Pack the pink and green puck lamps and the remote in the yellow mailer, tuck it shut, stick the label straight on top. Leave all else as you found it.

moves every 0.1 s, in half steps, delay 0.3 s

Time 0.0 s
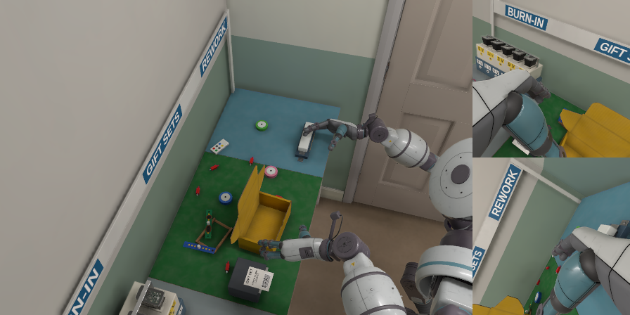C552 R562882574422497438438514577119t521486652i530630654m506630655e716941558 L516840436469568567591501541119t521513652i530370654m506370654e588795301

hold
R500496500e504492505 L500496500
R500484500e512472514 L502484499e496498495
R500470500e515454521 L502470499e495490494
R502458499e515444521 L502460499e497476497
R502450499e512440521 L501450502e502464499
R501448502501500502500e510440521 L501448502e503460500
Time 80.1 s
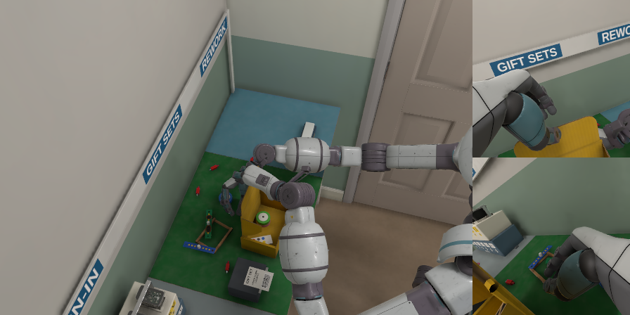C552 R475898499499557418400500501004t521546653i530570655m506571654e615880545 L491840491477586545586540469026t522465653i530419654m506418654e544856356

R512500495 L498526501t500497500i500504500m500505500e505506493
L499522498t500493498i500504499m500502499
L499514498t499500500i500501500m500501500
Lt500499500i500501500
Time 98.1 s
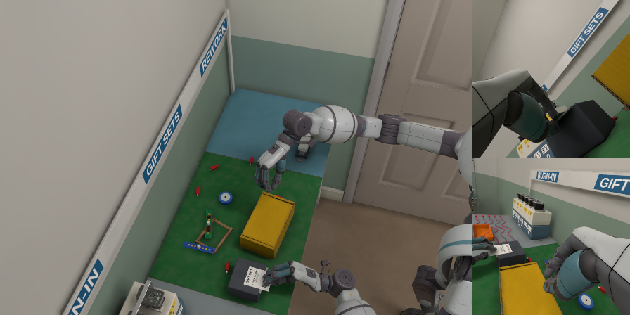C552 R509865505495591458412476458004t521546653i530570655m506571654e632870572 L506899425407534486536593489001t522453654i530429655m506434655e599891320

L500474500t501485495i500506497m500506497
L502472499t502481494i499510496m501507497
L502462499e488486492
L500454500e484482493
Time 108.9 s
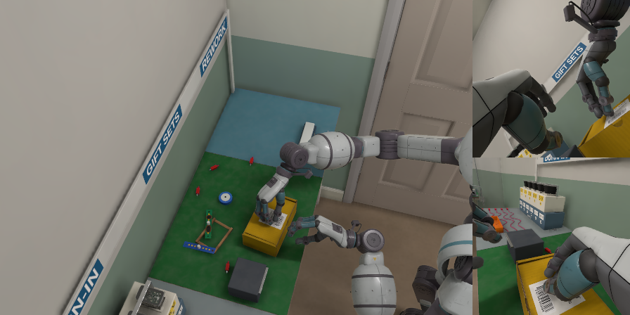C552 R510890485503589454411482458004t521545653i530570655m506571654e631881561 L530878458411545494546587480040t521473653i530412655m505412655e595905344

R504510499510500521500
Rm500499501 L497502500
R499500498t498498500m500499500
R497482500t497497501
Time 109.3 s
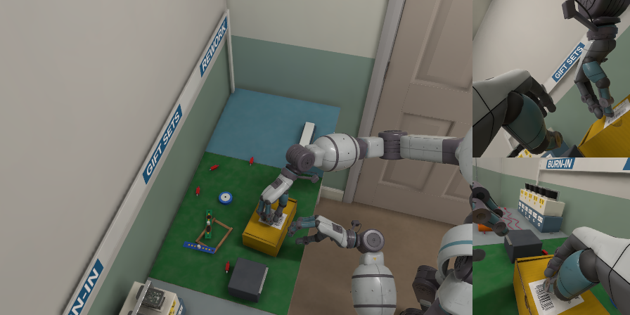C552 R511890485491591460414472458003t523547653i530570655m506571655e636884563 L531878458411545494546587480040t521473653i530412655m505412655e595905344

R499458508498502501500t497494501i500503500m500503500
R508438528497508500500t499493500i500506500m500507500
R518438553497516497500t501491500i500509500m500510500
R525450579495524497500t501490500i500511500m500511500
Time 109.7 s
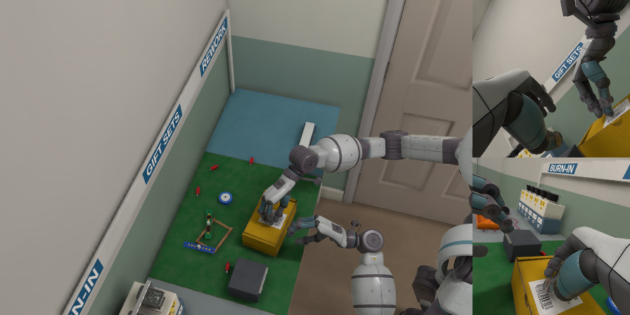C552 R511890485487592462415470457003t522547653i530570655m505570655e636884563 L530879458411545494546587480040t521473653i530412655m505412655e595905344

R529466593493528495500t501489500i500511500m500511500e555486550
R529472590493528495500t500491500i500509500m500508500
R522474576495524494500
R515482555496516495500
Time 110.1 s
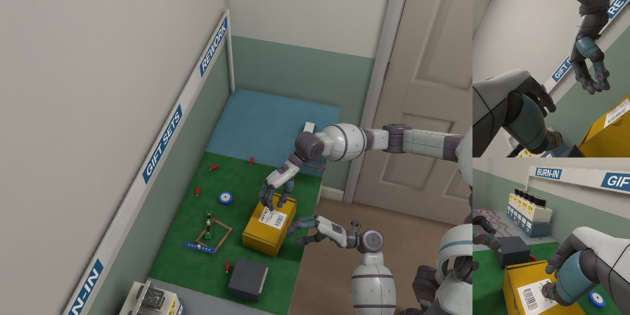C552 R514877495483591461410470467023t521536654i530579655m505580655e641880570 L530879458411545494546587480040t521473653i530412655m505412655e595905344

R510490533499510498500
R504498515
R501500504
hold
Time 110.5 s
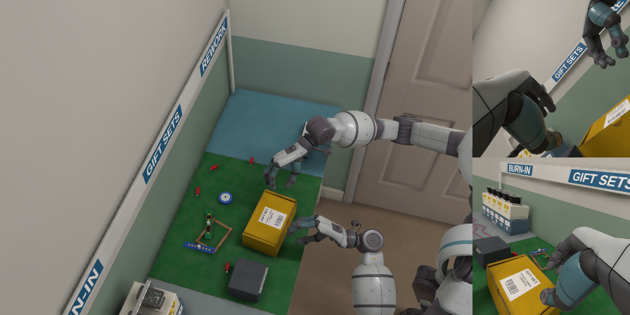C552 R519871512480590461405472485039t521528653i530588655m505588655e651878577 L530878458411545494546587480040t521473653i530412655m505412655e595906344

hold
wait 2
L502500499
hold
hold
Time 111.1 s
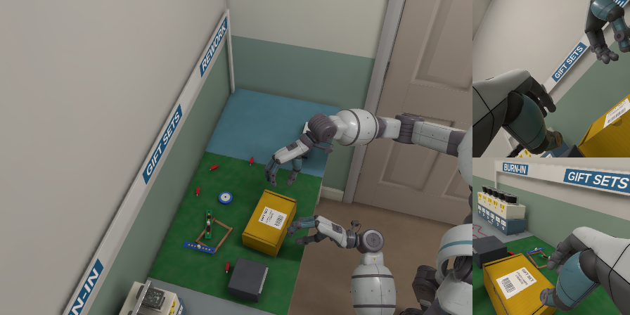C552 R520871514479590461405472487040t521528653i530588655m505588655e652878578 L530879458411545494546587480040t521473653i530412655m505412655e595906344

hold
hold
hold
hold
hold
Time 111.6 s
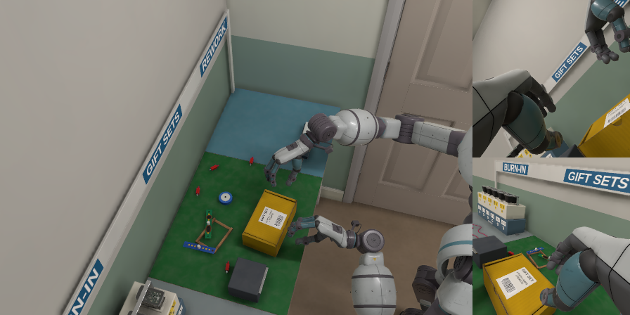C552 R520871514479590461405472487040t521528653i530588655m505588655e652878578 L530879458411545494546587480040t521473653i530412655m505412655e595906344

hold
hold
hold
hold
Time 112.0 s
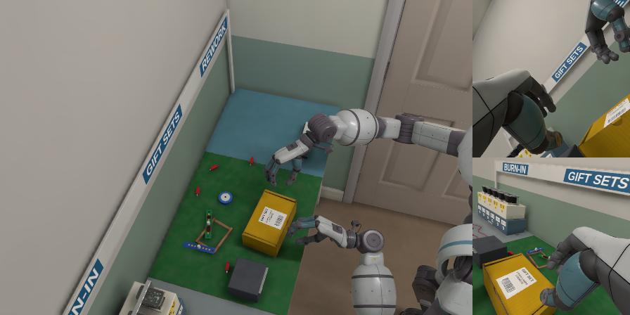C552 R520871514479590461405472487040t521528653i530588655m505588655e652878578 L530879458411545494546587480040t521473653i530412655m505412655e595906344

done
